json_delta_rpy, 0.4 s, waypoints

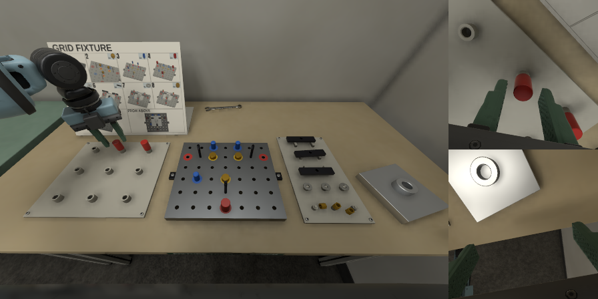R 322 -522 136, -1 1 -100, 0 -100 -1, 110. L 552 345 55, 0 -1 -100, 49 -87 0, 38. Base. Head 0 48. Camera 215 0 384, 67 0 -74, 0 -100 0

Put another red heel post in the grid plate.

{"right": {"position": {"x": -0.1, "y": 0.1, "z": -0.2}}, "left": {"position": {"x": 0.2, "y": 0.2, "z": -17.6}, "rotation": {"roll": 0.0, "pitch": -0.1, "yaw": 0.0}}, "base": {"forward": 0.0, "left": -0.1, "turn_left": 0.0}, "head": {"pan": -0.2, "tilt": 0.0}}
